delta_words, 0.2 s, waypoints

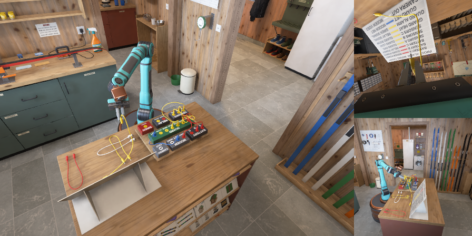R -271 697 746, 27 35 -90, 96 1 29, 12. Base. Camera 979, 3 67 74, 100 -4 0

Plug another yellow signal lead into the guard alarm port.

R right 75 down 19 away 43 tipaway 4 ccw 8 tipleft 1 close 12 B500500500
